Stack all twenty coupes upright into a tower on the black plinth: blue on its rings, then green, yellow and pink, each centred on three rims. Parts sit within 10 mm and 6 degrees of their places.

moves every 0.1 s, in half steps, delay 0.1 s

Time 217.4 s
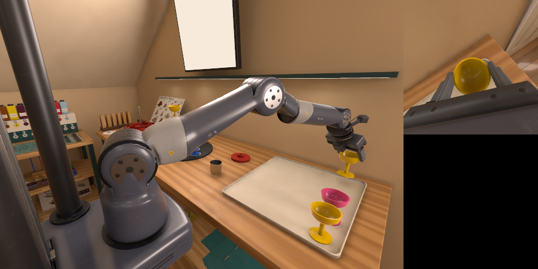C517 R648575418560575526539500408070e537507372

R414462556500492500500
R410470557500490500500
R410474559500488502500
R409478561500488502500
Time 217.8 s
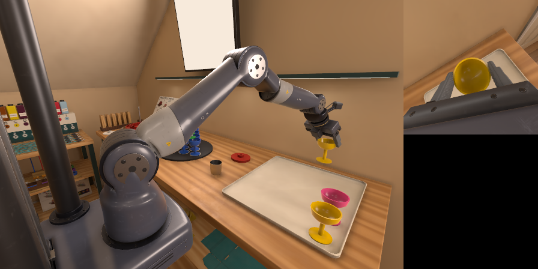C517 R630566430559575529545500411070e526490376

R410480559500488500500
R410480559500486500500
R410478559500486500500
R410480559500486500500
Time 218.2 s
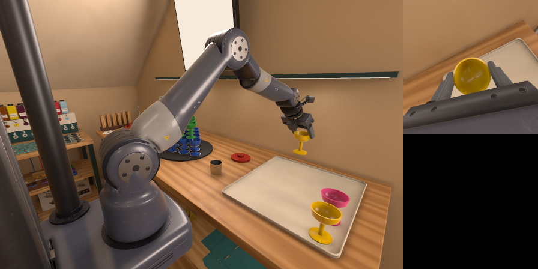C517 R610561444556575535553500415070e515480380

R410480559500486502500
R410480559500486502500
R410478559500484500500
R410478559500484500500
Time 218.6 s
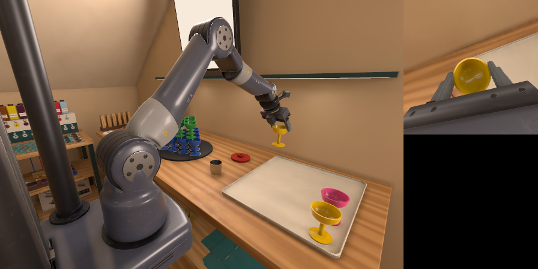C517 R591557458552576540562500421070e504473383

R410478559500484500500
R410480559500484500500
R410480559502484500500
R410480559502484500500
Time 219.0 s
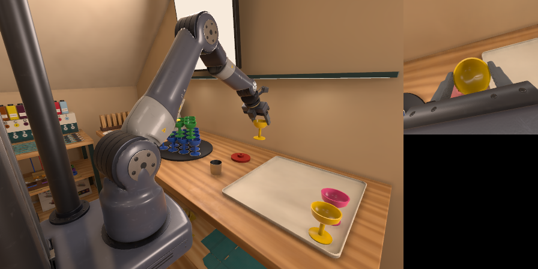C517 R571553471547576546571499429070e495469386

R410478559500484500500
R410478557500484502500
R410478559500484502500
R410478559500484500500
